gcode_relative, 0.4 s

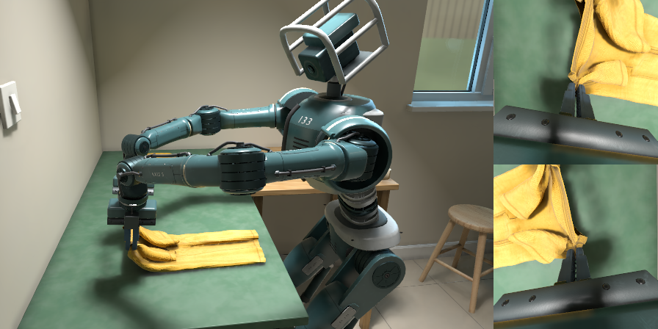R 586 -16 78, 8 19 -98, 100 3 9, 4. L 572 138 83, 10 -14 -98, -99 -5 -10, 5. Base. Camera 436 1079 616, -15 -93 -33, -99 15 3

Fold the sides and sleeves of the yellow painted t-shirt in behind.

T1 G91 G1 X17.8 Y-0.1 Z-36.2 A-0.2 B-0.2 C0.0 S4.0
T2 G91 G1 X18.6 Y0.3 Z-36.6 A0.0 B0.0 C0.0 S4.6
